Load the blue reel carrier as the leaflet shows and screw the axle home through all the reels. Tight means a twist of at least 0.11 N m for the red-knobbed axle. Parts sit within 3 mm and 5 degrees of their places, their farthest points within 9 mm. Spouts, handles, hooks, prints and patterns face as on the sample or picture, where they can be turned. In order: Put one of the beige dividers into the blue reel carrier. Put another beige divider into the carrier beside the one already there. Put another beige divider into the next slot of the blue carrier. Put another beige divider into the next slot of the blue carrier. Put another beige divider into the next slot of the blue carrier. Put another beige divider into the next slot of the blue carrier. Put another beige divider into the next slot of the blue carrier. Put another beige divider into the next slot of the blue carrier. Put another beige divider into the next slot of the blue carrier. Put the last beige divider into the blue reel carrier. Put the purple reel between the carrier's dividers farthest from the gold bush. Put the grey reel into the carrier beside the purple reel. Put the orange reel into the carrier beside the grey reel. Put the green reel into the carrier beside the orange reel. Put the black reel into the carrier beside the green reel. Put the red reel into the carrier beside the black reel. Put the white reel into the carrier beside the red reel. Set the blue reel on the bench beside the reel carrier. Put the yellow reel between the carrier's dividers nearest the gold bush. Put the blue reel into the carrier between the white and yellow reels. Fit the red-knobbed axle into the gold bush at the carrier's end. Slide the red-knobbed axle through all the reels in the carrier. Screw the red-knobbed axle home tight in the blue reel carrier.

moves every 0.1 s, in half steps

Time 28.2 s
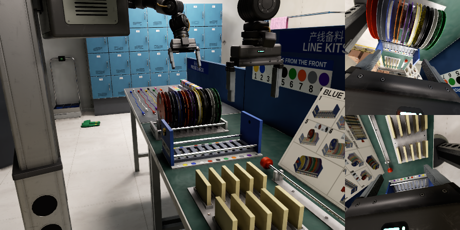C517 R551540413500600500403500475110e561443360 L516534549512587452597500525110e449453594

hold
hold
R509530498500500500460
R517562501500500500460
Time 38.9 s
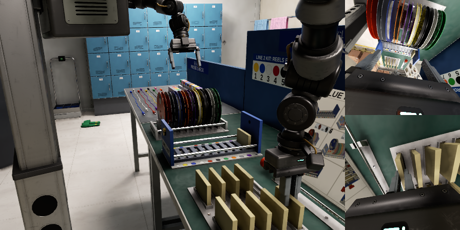C517 R564594381500600500403500475010e551476345 L516534549512587452597500525110e449453594

hold
hold
R498492501
R498462504
R499430514
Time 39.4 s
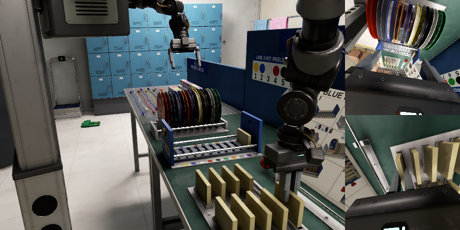C517 R564589382500600500403500475010e551474344 L516534549512587452597500525110e449453594

R499424548
R495440583e531474542
R495464610e544492576
R497478619e546502593
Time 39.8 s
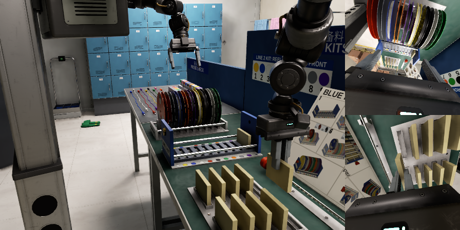C517 R563579399500600500403500475010e556469350 L516534549512587452597500525110e449453594

R495488620e541508599
R495486620e536506603
R493488617e529508604
R493486620e523506607
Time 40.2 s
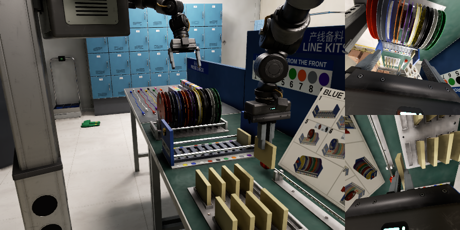C517 R562576423500600500403500475010e563470371 L516534549512587452597500525110e449453594

R493486620e518504609
R493486620e512502611
R495488620e505502610
R495486620e498502610
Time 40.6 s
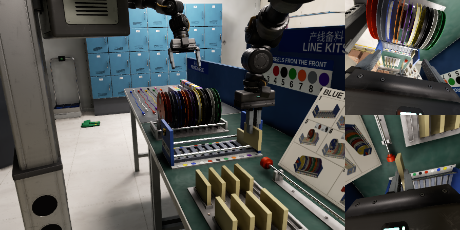C517 R561574447500600500403500475010e565471393 L516534549512587452597500525110e449453594

R494486619e492498610
R493486620
R494488619
R494494616
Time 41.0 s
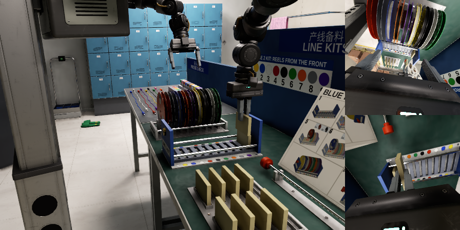C517 R560571471500600500403500475010e562471416 L516534549512587452597500525110e449453594

R495522605
R495554583
R498576547
R499576517
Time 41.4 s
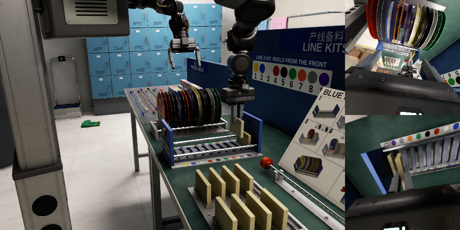C517 R559582486500600499403500476010e554479434 L516534550512587452597500525110e449453594

R502552499
hold
R503502497502500499500
hold
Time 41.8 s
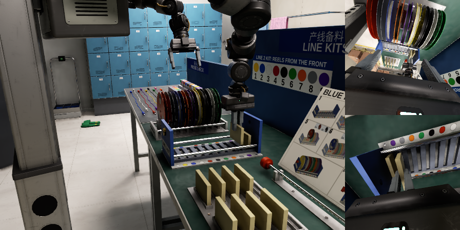C517 R559586485500600500403500475010e552483435 L516534549512587452597500525110e449453594

hold
R499518498
R500536497
R500542497e484522512
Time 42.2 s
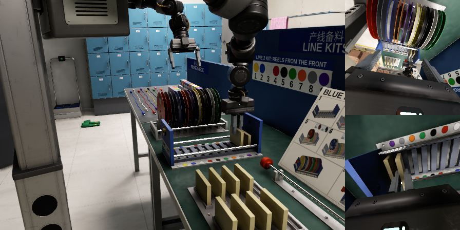C517 R559591485500600500403500476010e551486435 L516534549512587452597500525110e449453594

R502530499502500499500
R498516501
R500506500
hold
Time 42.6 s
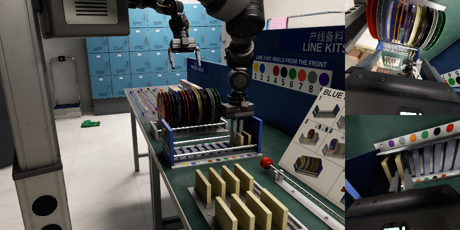C517 R559594485501600501403501475010e549488437 L516534549512587452597500525110e449453594

hold
hold
R500500500500500500512
hold
hold
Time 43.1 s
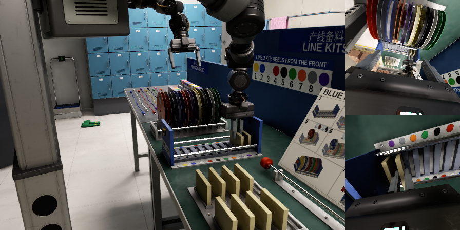C517 R559594485501600501403501475019e549488437 L516534549512587452597500525110e449453594

hold
R500496494
R505482466
R510466436
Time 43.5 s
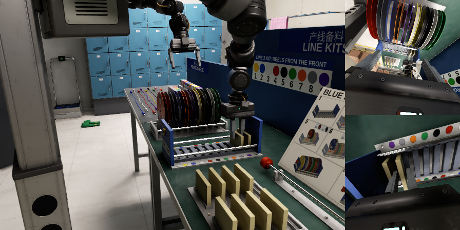C517 R559594484501600501403501475022e551487434 L516534549512587452597500525110e449453594

R508460406
R501464391
R489472383e541470388
R477482385498500501503
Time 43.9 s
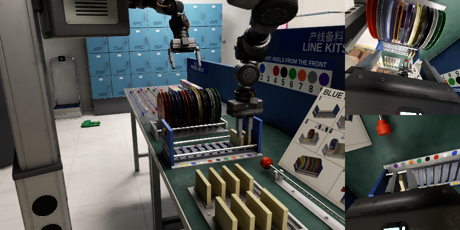C517 R560586463501600501403501475022e561480413 L516534549512587452597500525110e449453594

R469490387
R466496387
R466498387
R466498384e499494395
